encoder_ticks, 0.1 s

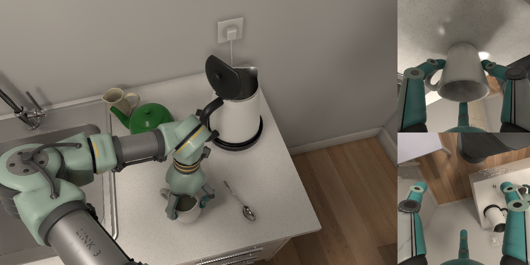R joints 120 8 -71 87 -118 146 122, 383 16 469, 0 0 -100, 0 100 0, 142, tips 0 -82 147, 71 41 147, -71 41 147. L joints 104 85 -127 118 -120 100 -59, 263 454 67, -29 -4 -96, 48 -87 -12, 72, tips 0 44 146, 39 -23 146, -36 -22 146. Torso joints 487. Camera 112 255 790, 41 33 -85, 54 -84 -7
3408,2141,1239,3043,709,3704,3437,142,0,-82,147,71,41,147,-71,41,147,3233,3019,607,3387,688,3181,1373,72,0,44,146,39,-23,146,-36,-22,146,487

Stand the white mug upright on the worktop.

3408,2141,1240,3044,709,3704,3438,142,0,-82,147,71,41,147,-71,41,147,3225,3018,604,3385,687,3168,1379,57,1,26,142,13,-10,138,-13,-11,139,487
